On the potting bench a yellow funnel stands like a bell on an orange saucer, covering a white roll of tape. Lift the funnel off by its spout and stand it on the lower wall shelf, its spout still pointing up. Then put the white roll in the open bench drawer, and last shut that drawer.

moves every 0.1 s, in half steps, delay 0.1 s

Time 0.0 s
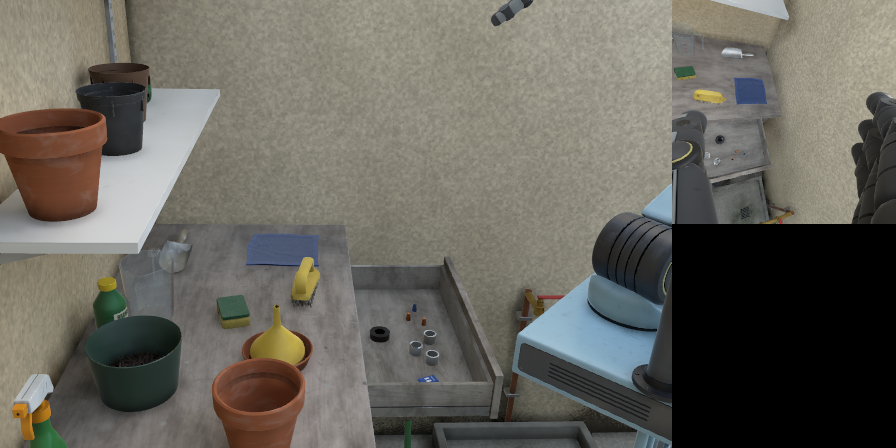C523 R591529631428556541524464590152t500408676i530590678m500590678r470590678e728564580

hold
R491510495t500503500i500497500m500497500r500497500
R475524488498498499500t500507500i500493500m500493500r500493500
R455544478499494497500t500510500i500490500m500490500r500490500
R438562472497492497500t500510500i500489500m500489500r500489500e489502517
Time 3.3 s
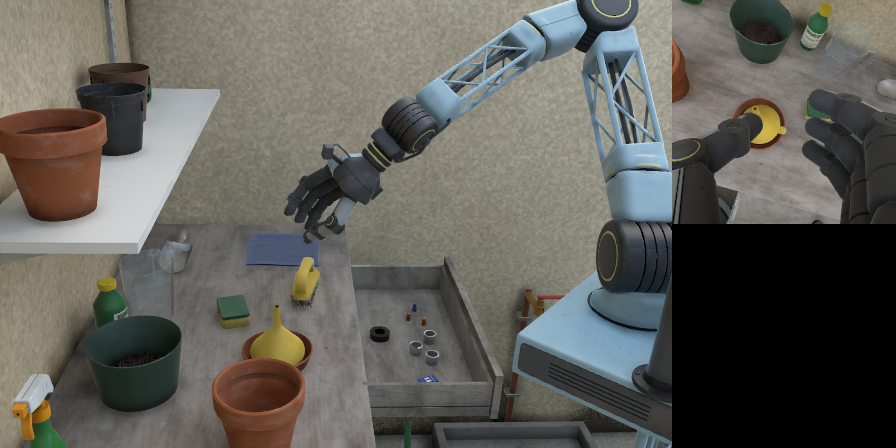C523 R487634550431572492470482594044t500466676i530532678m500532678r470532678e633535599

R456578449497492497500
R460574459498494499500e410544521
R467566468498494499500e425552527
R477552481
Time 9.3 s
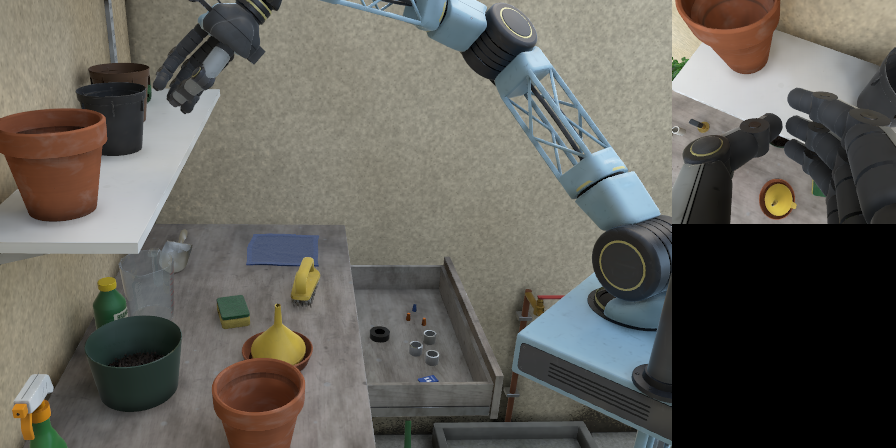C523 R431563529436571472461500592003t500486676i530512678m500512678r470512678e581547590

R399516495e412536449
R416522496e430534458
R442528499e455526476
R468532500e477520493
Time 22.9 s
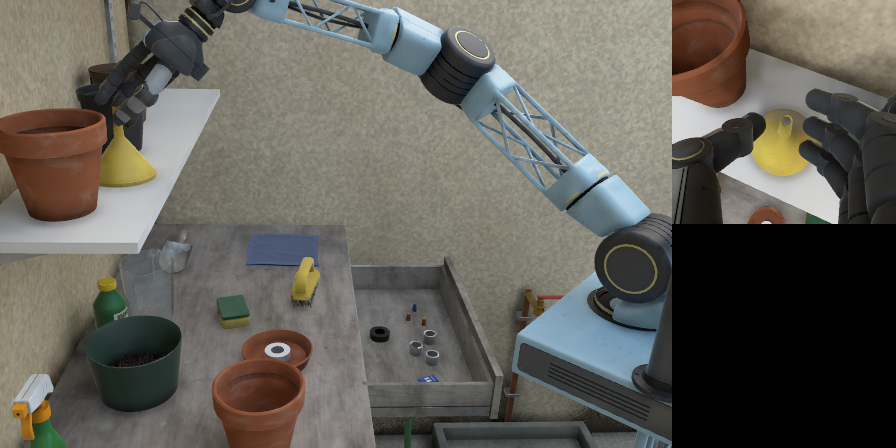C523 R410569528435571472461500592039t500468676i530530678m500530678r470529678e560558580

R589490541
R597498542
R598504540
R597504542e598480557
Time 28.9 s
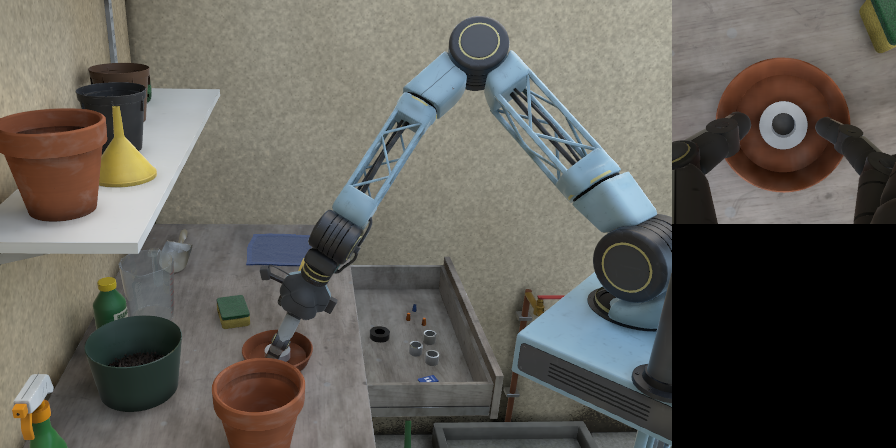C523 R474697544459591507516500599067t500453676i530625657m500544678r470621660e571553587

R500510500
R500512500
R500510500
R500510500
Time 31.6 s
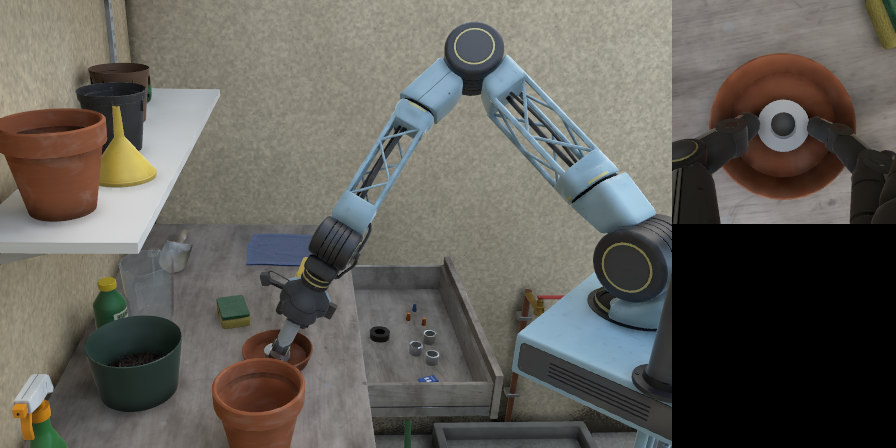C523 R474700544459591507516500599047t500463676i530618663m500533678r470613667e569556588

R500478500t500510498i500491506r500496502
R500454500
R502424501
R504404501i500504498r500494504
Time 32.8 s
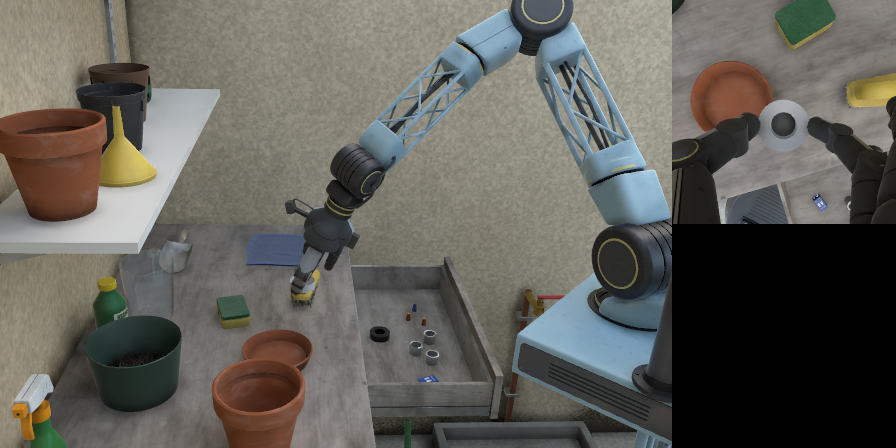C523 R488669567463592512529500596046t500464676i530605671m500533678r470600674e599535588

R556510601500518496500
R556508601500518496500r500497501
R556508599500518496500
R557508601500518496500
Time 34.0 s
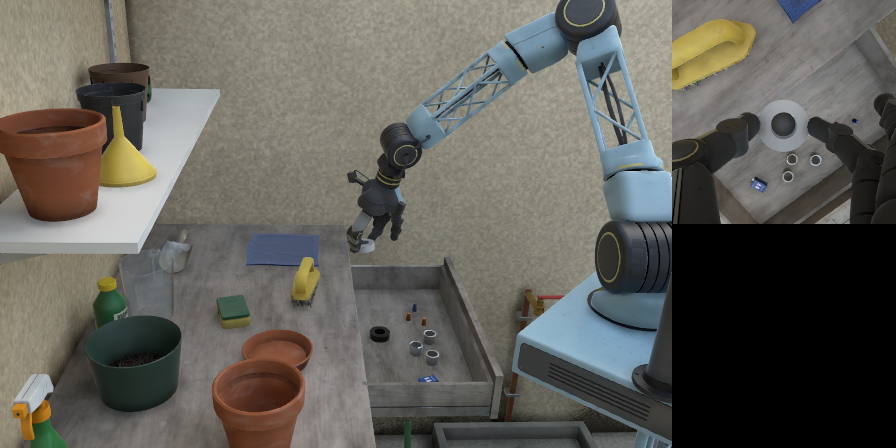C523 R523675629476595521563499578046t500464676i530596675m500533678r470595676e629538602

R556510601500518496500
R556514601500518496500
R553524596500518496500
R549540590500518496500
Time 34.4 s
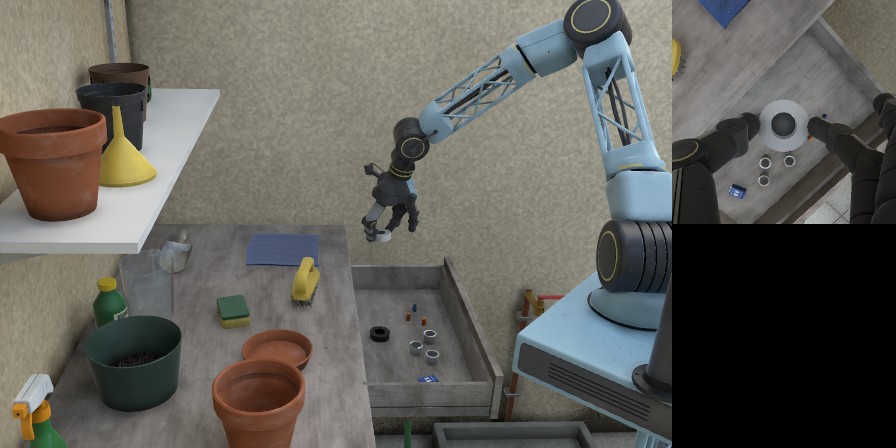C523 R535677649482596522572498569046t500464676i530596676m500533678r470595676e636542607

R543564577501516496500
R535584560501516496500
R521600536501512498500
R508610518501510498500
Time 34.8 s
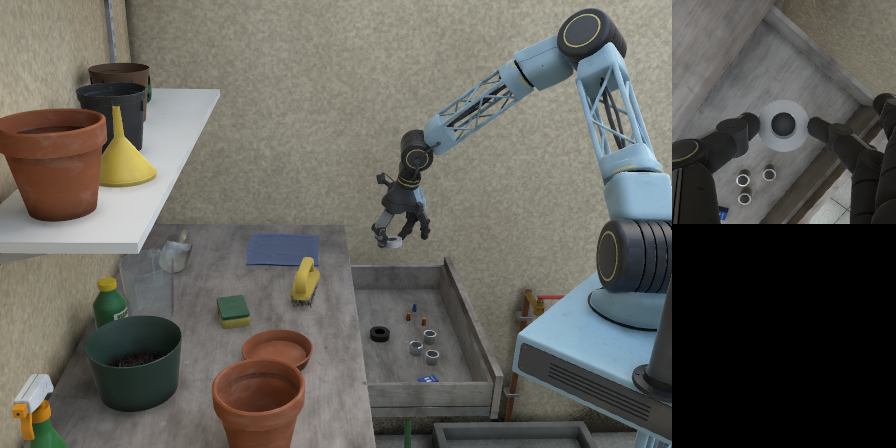C523 R543691664487596523579496561046t500464676i530596676m500533678r470595676e637550614

R500614504501508498500
R496614499501506498500
R497614497501504498500
R499610497502504501500
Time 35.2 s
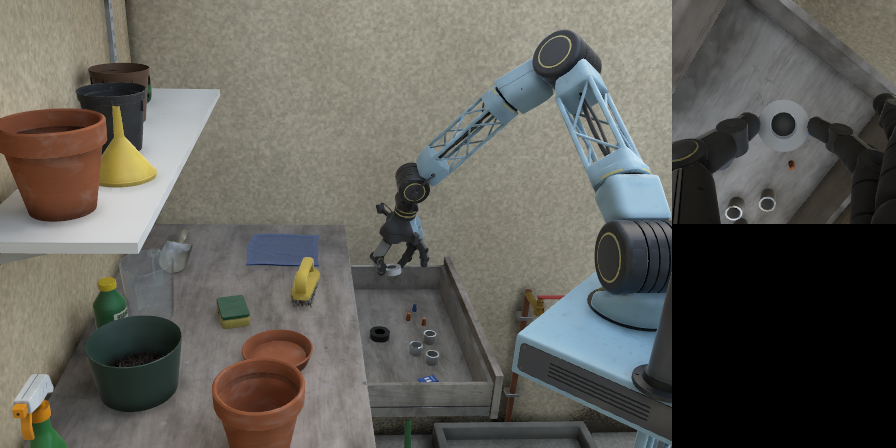C523 R544715665489597523582495557046t500464676i530595676m500533678r470595676e628563622

R499598497
R499582497
R499562497
R501546498
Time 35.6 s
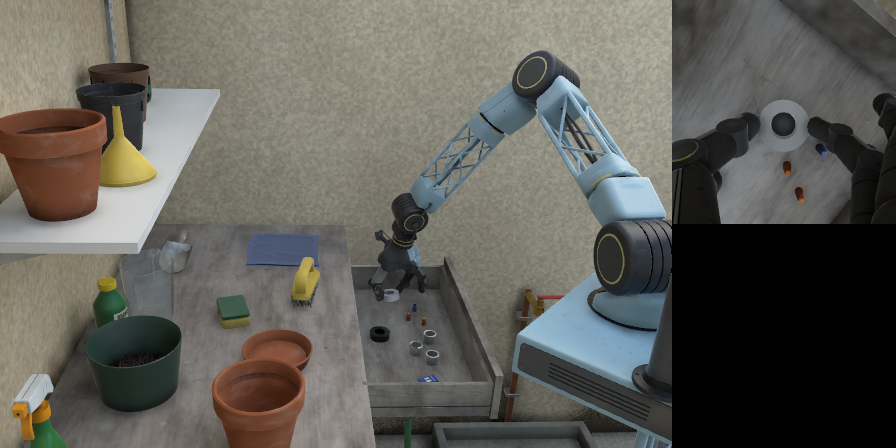C523 R544734665489596524583495555046t500464676i530595676m500533678r470595676e620575628

R499524497500500500500
hold
R500500500
hold
hold
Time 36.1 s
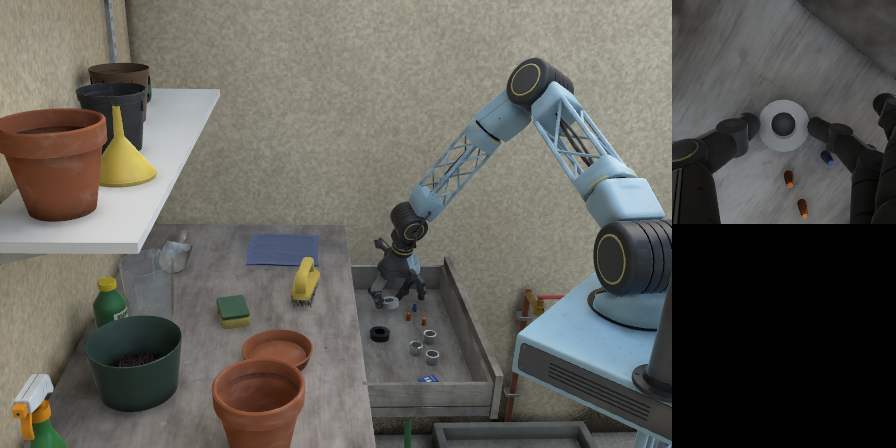C523 R543738665489596524583495555046t500464676i530595676m500533678r470595676e618579629

R500502500
R500508500
R500512500
R500512500
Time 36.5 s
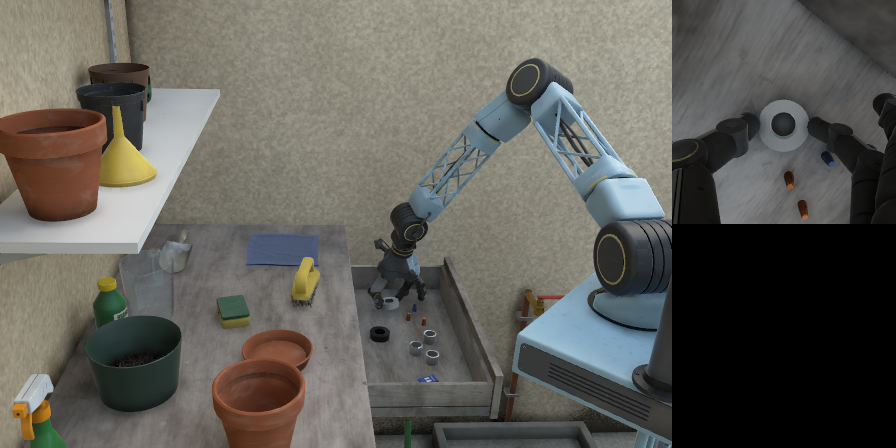C523 R543740665489597524583495555046t500464676i530595676m500533678r470595676e617580630

R500508500
R500508500
R498510499
R498512499
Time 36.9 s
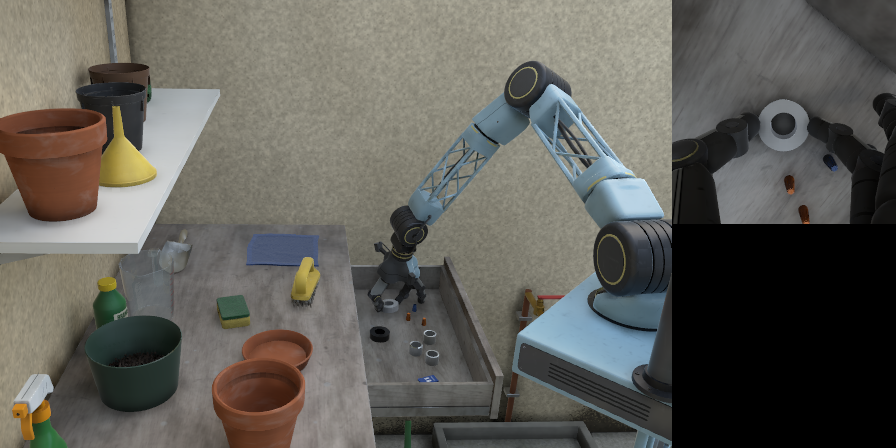C523 R544741665489596524583495555046t500464676i530595676m500533678r470595676e617581630

R500500500
hold
hold
hold
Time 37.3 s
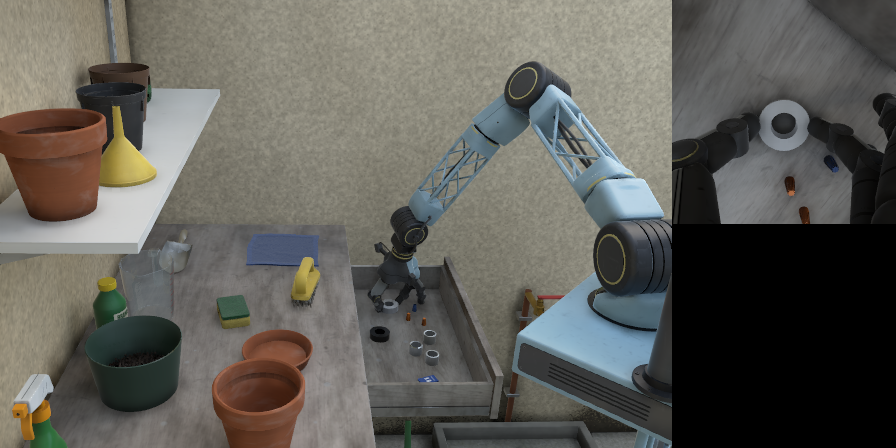C523 R544742665489596524583496555046t500464675i530595676m500534678r470595676e617581630

R500500500
hold
Rt500507499i500499500m500488497
Rt500502499m500496499
Rt500499500i500501500m500501500
Ri500501500
Rt500499500m500501500
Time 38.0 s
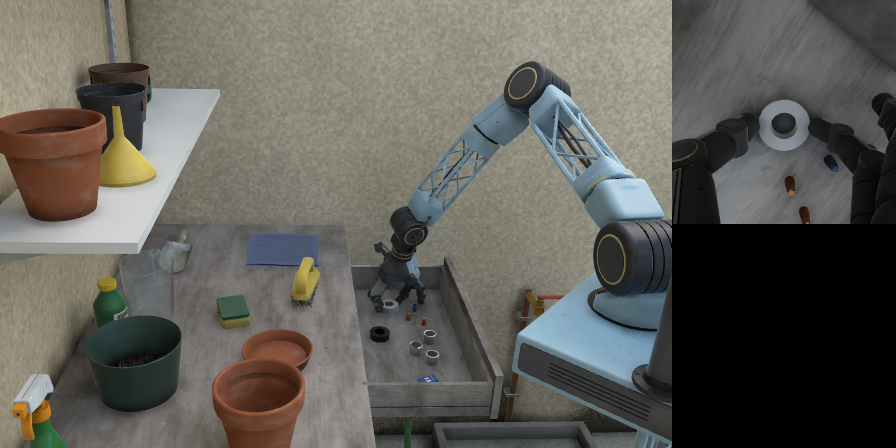C523 R544742665489596524583495555048t500463675i530595676m500535678r470595676e616581630

Rt500499500
Rt500496500m500502500
R500498500t500492500i500509495m500507500r500510495
R500494500t500490500i500517491m500507500r500519489
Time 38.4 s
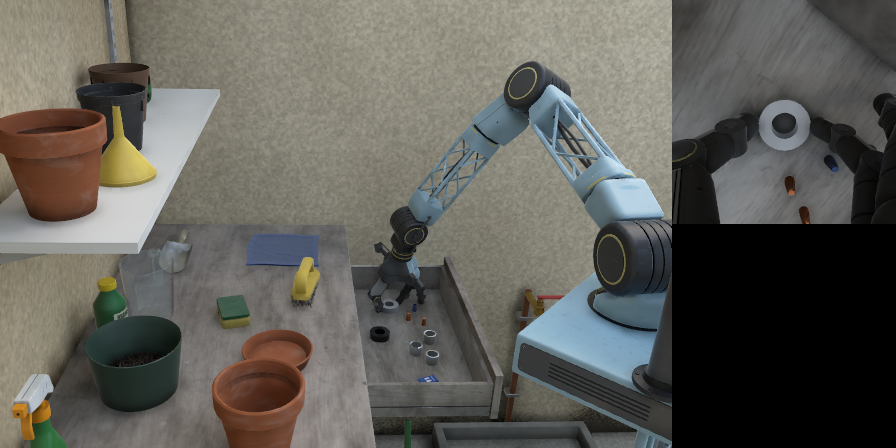C523 R544742665489596524583495555051t500462675i530596676m500537678r470595676e616581630

R500476500t500493500i500517490m500505500r500520488
R500454500t500498500i500516489r500518487
R500426500502498501500i500513490r500512492
R500406500i500511492r500508494
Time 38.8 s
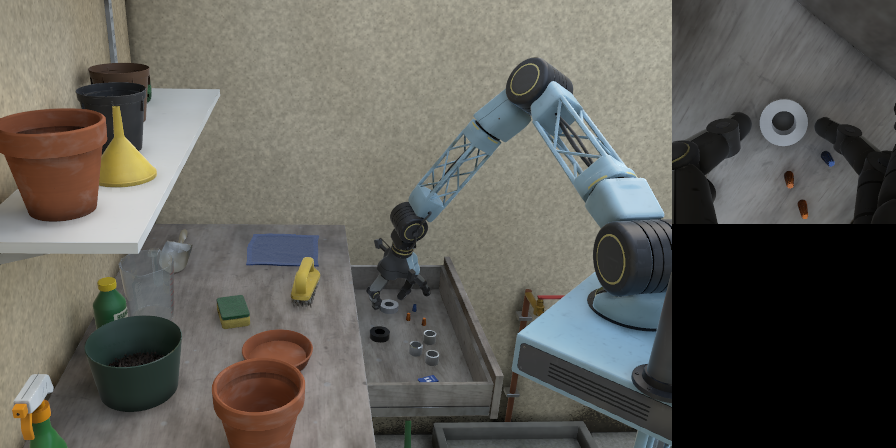C523 R543737665489596524583495555065t500454675i530613666m500543678r470615664e618577629

R502392501501496503500r500505496
R509390499i500503498
R533398504501492503500
R559412508502490505500r500501499
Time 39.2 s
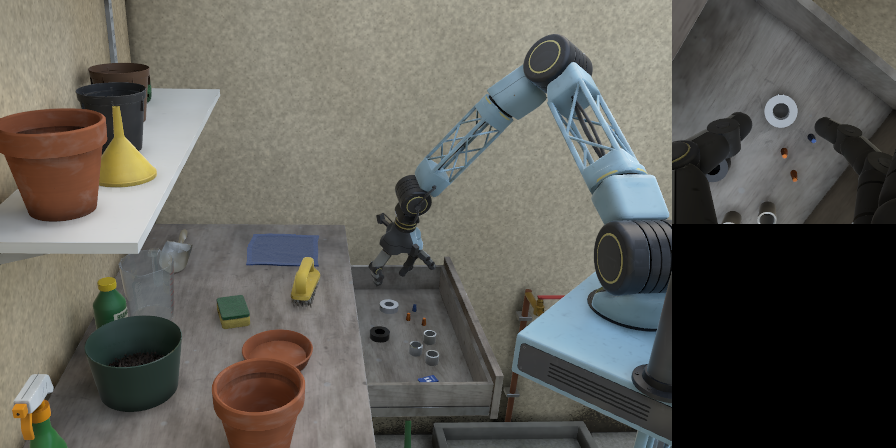C523 R544716665488596525582496557064t500455675i530623658m500543678r470624658e625563622

R587442514504488506500
R607470518503486508500
R613490518503486508500
R617494519503486508500
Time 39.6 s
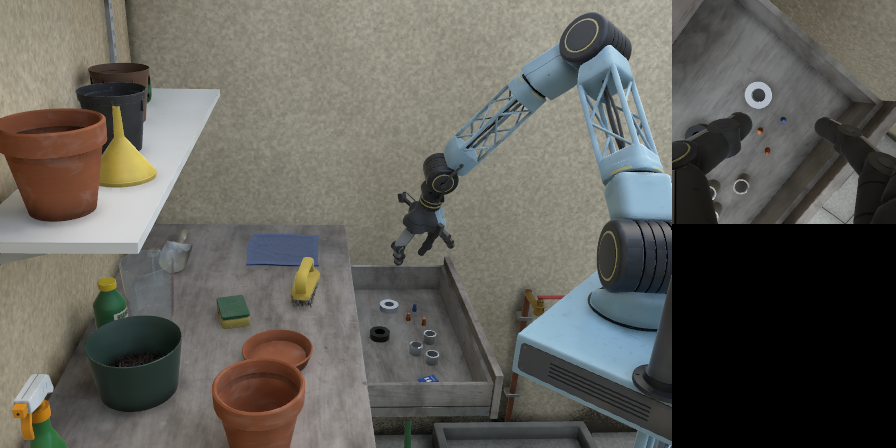C523 R559703667482595527577497563064t500455675i530624657m500543678r470624657e642552615

R615496519504486506500
R615496519504486506500
R615498519503486508500e604500476
R616500517503486508500e596500473
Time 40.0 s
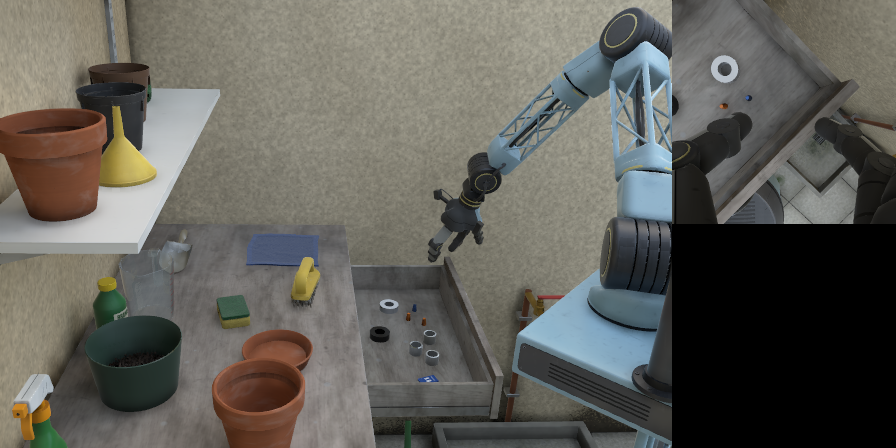C523 R583702671475593528570498571064t500455675i530624657m500543678r470624657e663549611

R611508519505486508500e593510476
R604520519505486508500e601530483
R589552515505486508500e593556504
R566580513506486507500e570572525
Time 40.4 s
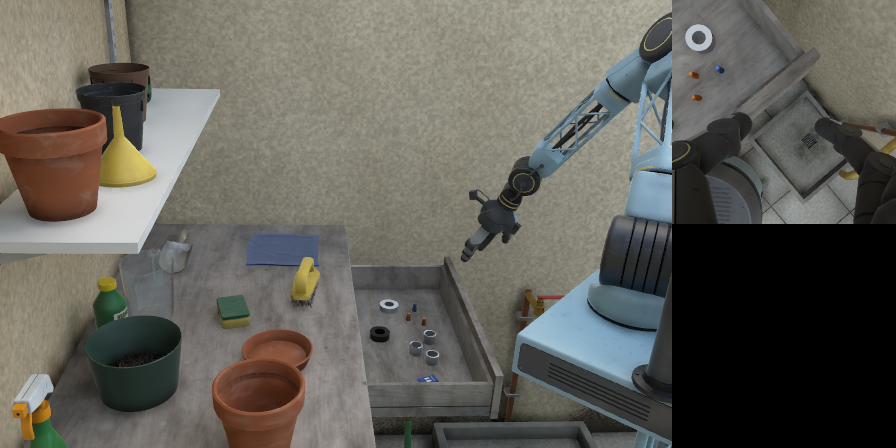C523 R608704675465590528562500578064t500455675i530624657m500543678r470624657e687554606

R532604506504488506500e512568547
R508610501502490505500
R484596498503492503500e405530564
R468576499e382516557
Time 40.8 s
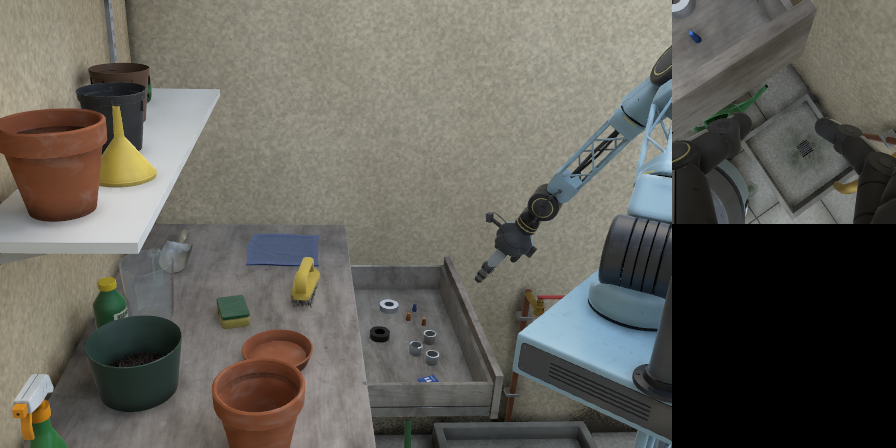C523 R614722675460587527556500583064t500455675i530624657m500543678r470625657e689566614

R459546501502498501500e383502543
R454524497e404496527
R467506498e437492512
R484500498501500498500e466494504
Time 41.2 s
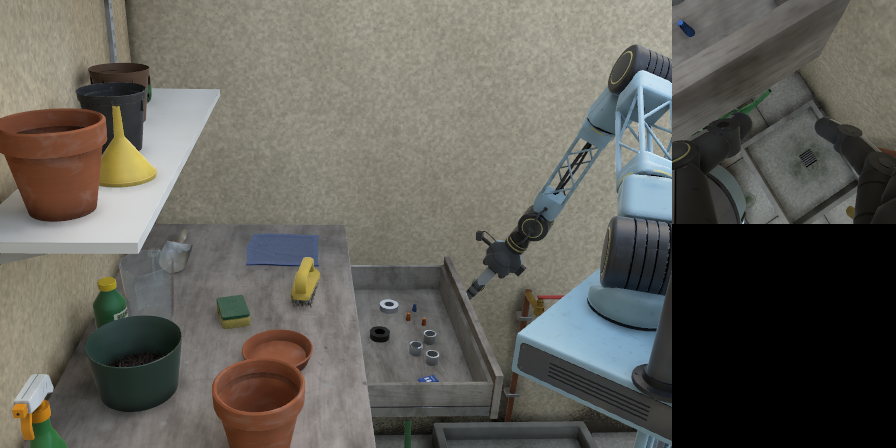C523 R606734675457586526553501585064t500455675i530624657m500543678r470625657e670569623

Re489496500
hold
hold
hold
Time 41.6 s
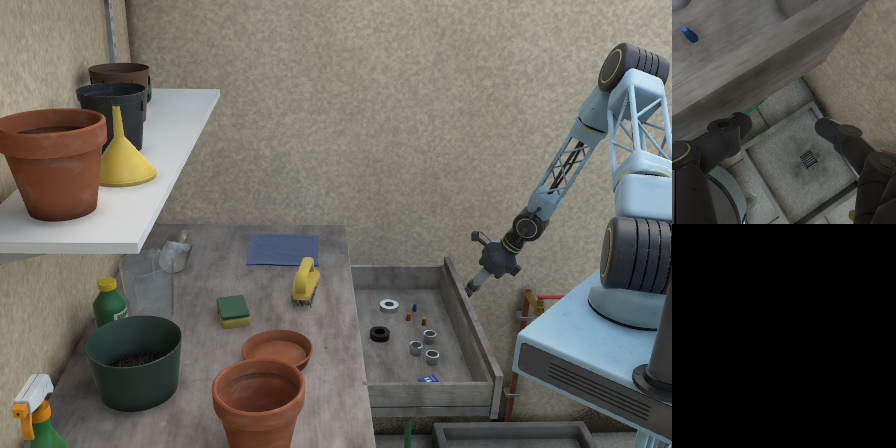C523 R604734675458587527554500584064t500455675i530624657m500543678r470625657e666568623

hold
R490500498
R479500498
R470500499501498503500
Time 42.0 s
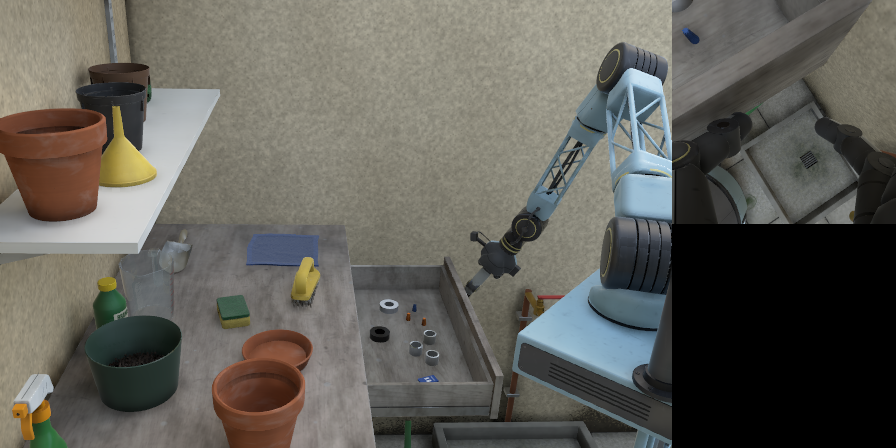C523 R603734675458587527553500585064t500455675i530624657m500543678r470625657e665568624

R468500500503498503500t500499501
R454500502504498506500
R440500500505498508500t500496501e455508511
R421500500506496513500t500495502
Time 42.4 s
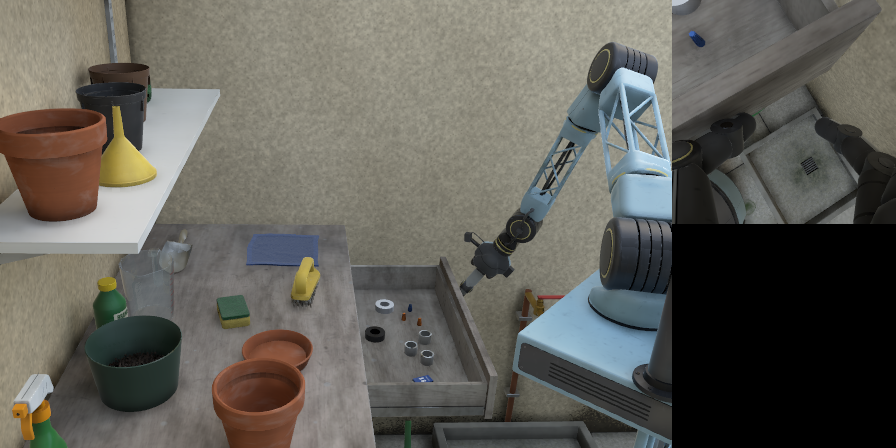C523 R596734674455585527551499586060t500459675i530624657m500543678r470625657e659568625

R408500499509492516500t500494502
R391502499511488521500t500493502
R383502498513488527500t500492501e470546527
R383502498512486530500e487558529
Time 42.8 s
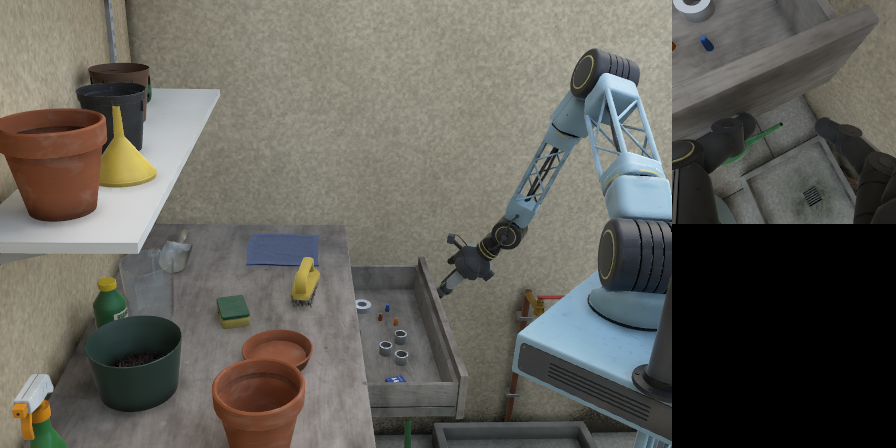C523 R579734674444578528544499590060t500459676i530624657m500543678r470625657e653572628

R386502497513484533500t500491501e492568531
R384500496511484532500t500491501e492576531
R382500495511484532500t500490501e497580531
R380500494509484531500
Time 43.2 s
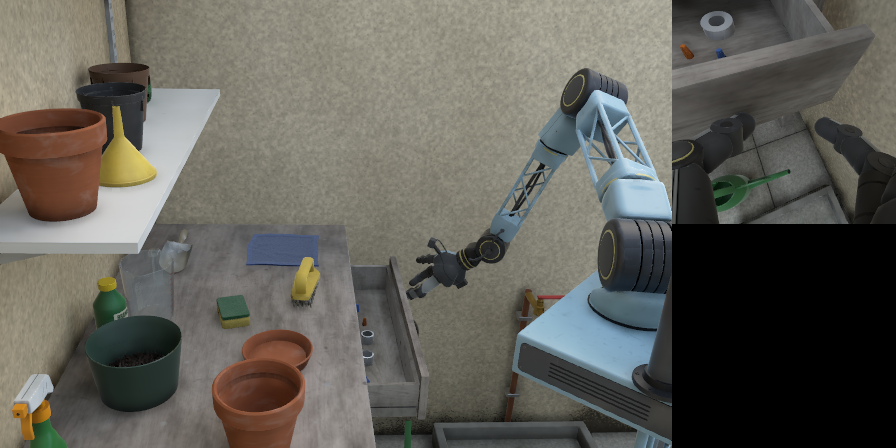C523 R557735674427563527534499594062t500458676i530624657m500543678r470625657e651584634

R382502495507486531500t500490501
R382502495504488527500t500490501
R384500494504490523500t500490500
R394498491502494516500t500490500
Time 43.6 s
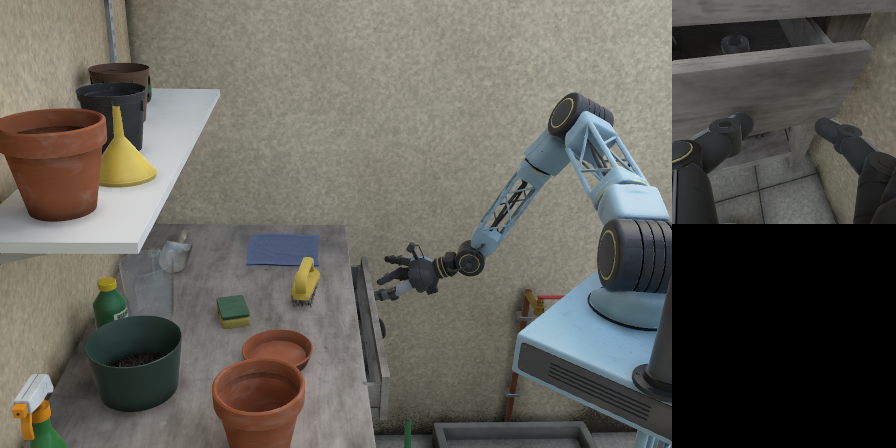C523 R532735674413545520522500597064t500456676i530624657m500543678r470625657e645603640

R405498491503498510500
R419498492500500504500t500491501
R430498492e463522503
R446498494t500492501e471518502
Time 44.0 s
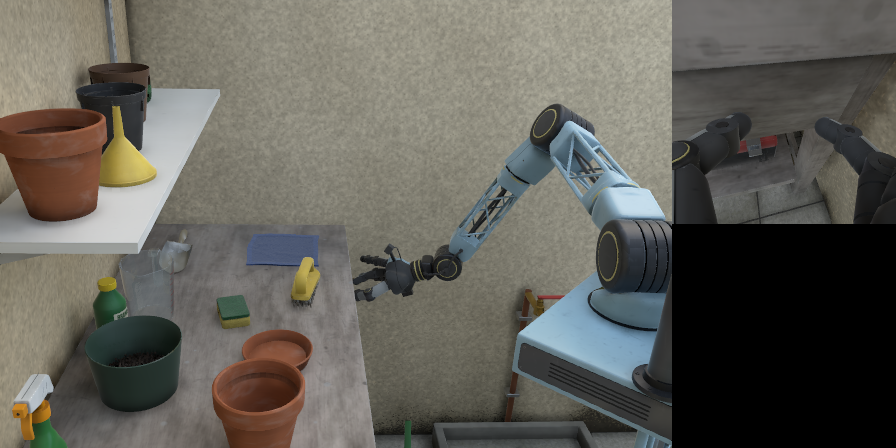C523 R518735673411542519520500598065t500454675i530624657m500543678r470625657e638607641

R461498496e478510500
R475500497t500494501e483504500
hold
Rt500495501
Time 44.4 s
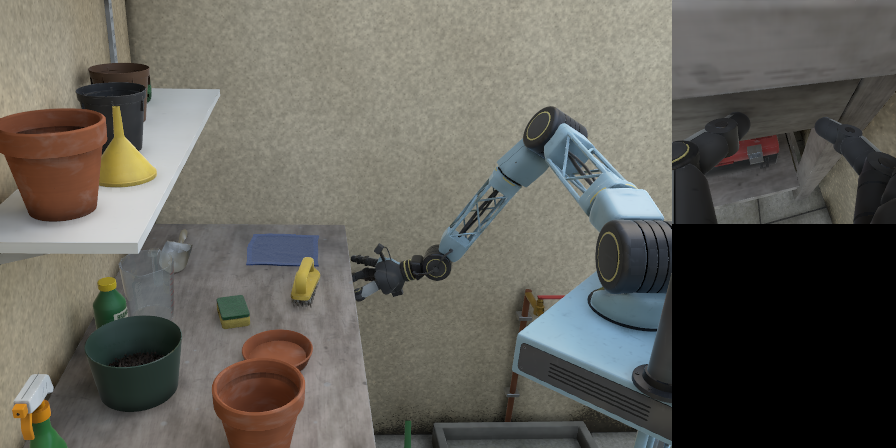C523 R512735673411541519520500598067t500453676i530624657m500543678r470625657e634609641

Rt500496501
R493500497t500497501
R489500496
R484500496t500497500
R484500498t500498500
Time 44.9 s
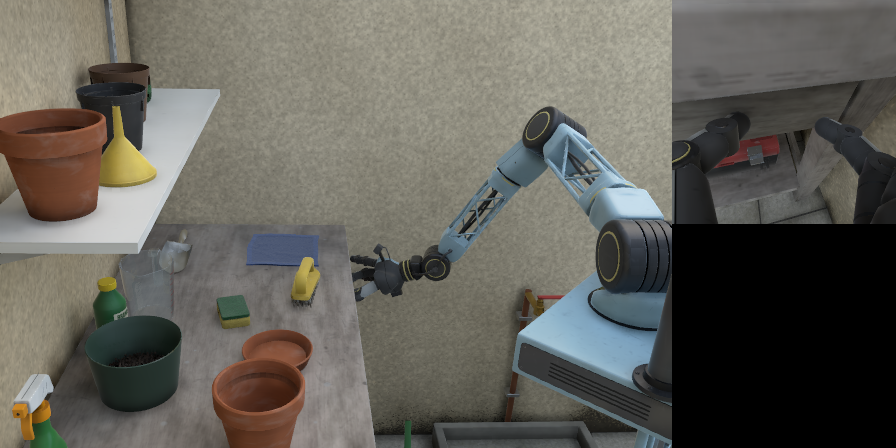C523 R512735673411541519521500598066t500453676i530624657m500543678r470625657e634609641

R484500498
R485500499t500499500
R489500500t500502500
R487500501t500503500
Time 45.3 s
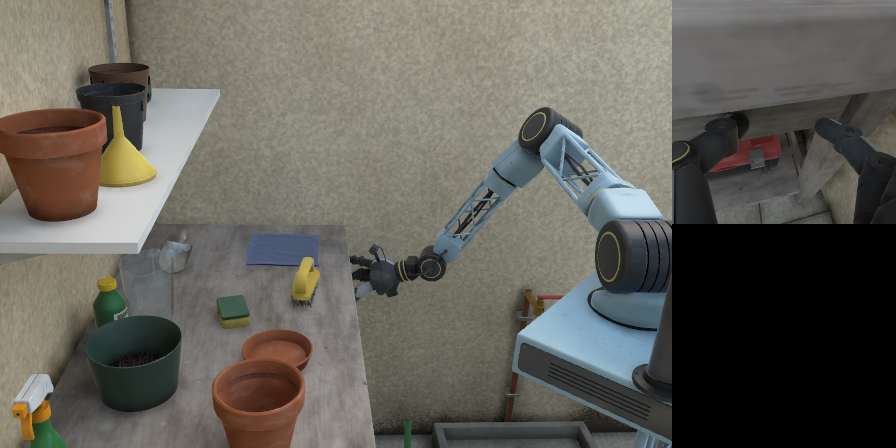C523 R509735672411541519521500598068t500452676i530624657m500543678r470625657e631610641

R483500500t500504500
R500500500500500500500
R501500503t500504500
Rt500502500
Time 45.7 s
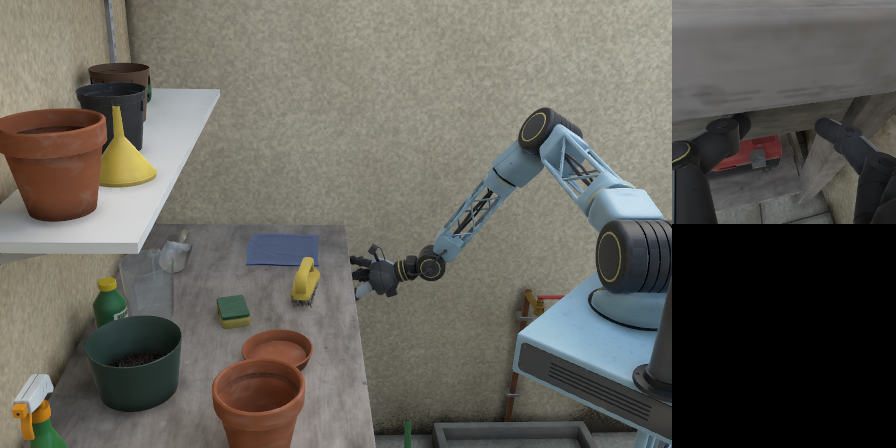C523 R508735672411541518519500598065t500454676i530624657m500543678r470625657e631610641

Rt500501500
Rt500499500
R500500500
R500500500500502500500
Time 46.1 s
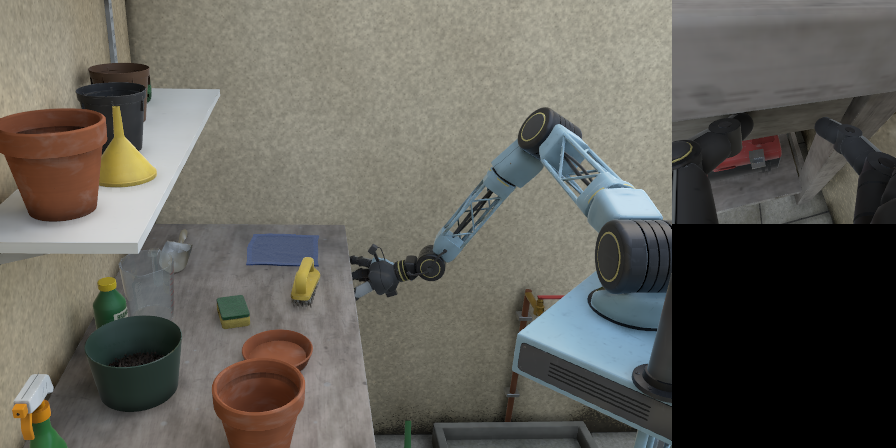C523 R508735672411541518520500598064t500456676i530624657m500543678r470625657e631610641

R512498502t500495500m500503500
R529498503t500491500m500507500
R552496503t500489500m500510500
R572494502t500488500m500512500
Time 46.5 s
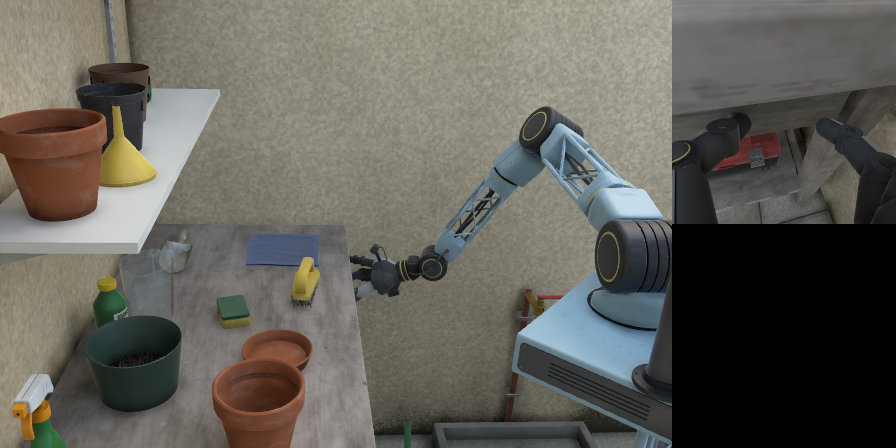C523 R511735672411541519521500598069t500452676i530624657m500545678r470625657e633609641

R585484503t500488500m500512500
R592472506t500488500m500512500
R586460505t500488500m500512500
R574454503t500488500m500512500
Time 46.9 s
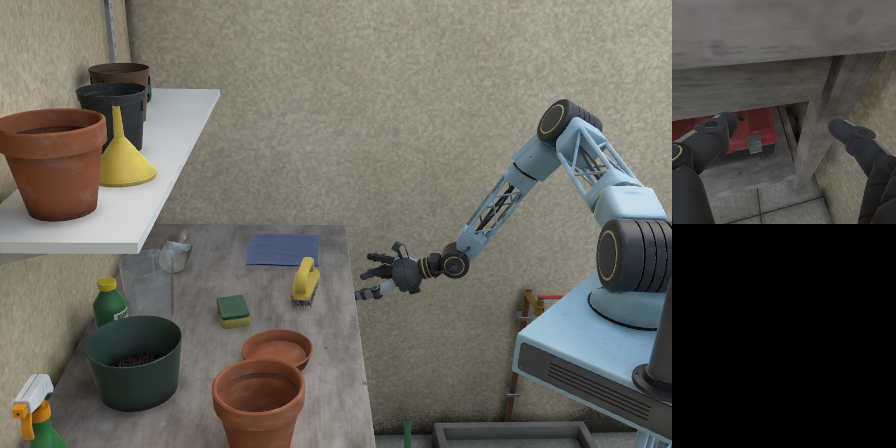C523 R527732673411541519521500598097t500439676i530624657m500559678r470625657e644603640

R555458502t500487500m500511500
R540468502t500488500m500511500
R523480500t500488500m500511500
R511492500t500489500m500512500
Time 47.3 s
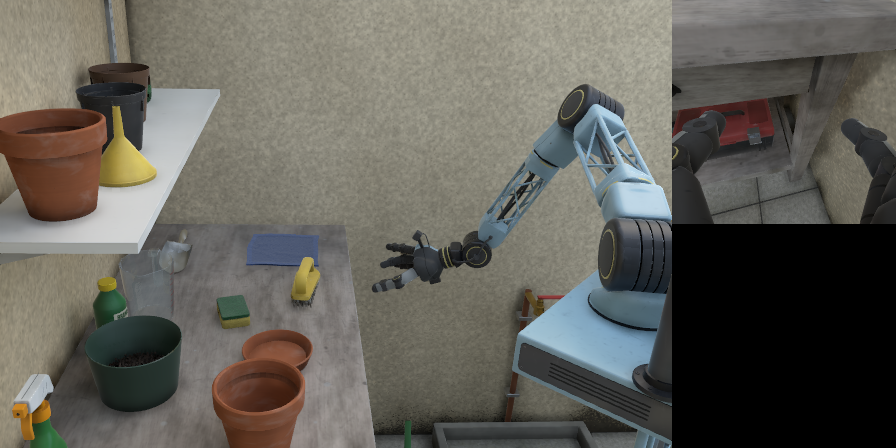C523 R539724673411541519521500598124t500425676i530624657m500573678r470625657e653594637

Rt500489500m500512500
Rt500491501m500510500
hold
Rt500495500m500502500
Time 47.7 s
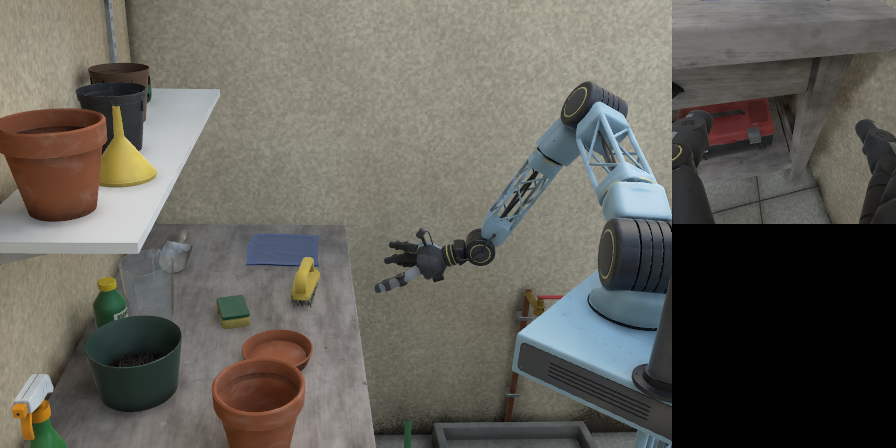C523 R541723673411541519521500598152t500412676i530624657m500589678r470625657e654593637

Rt500497499
hold
hold
hold
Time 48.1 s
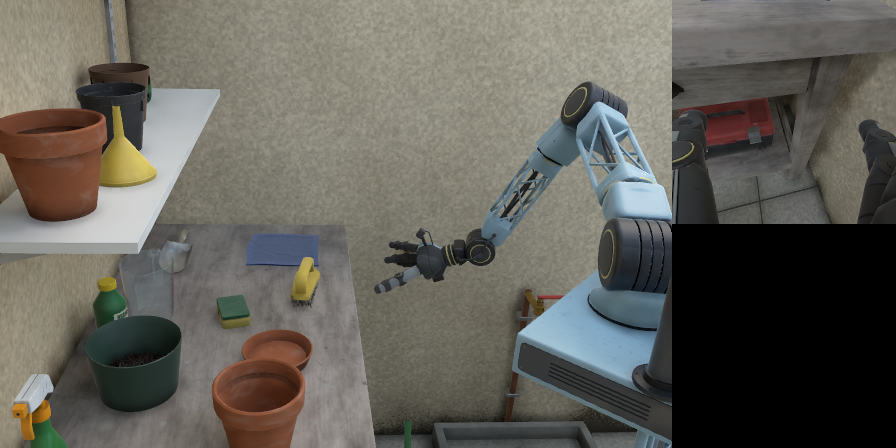C523 R541723673411541519521500598152t500408676i530624657m500591678r470625657e654593637

hold
hold
hold
hold
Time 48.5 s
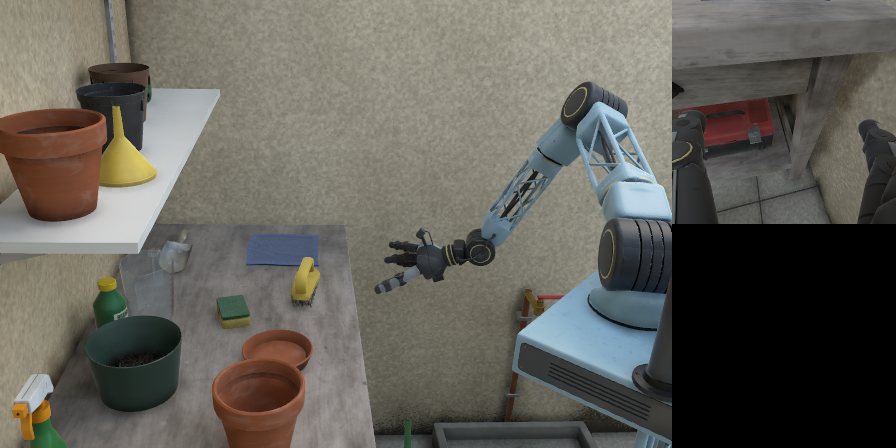C523 R541723673411541519521500598152t500407676i530624657m500591678r470625657e654593637

hold
hold
hold
hold
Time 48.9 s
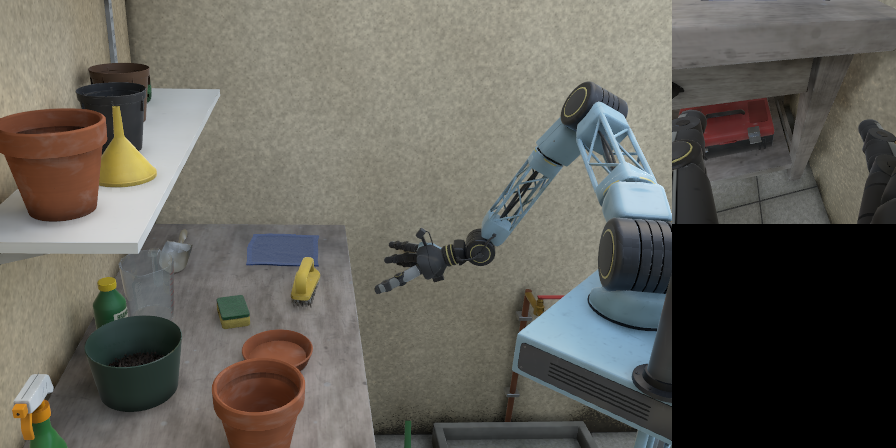C523 R541723673411541519521500598152t500407676i530624657m500591678r470625657e654593637

done
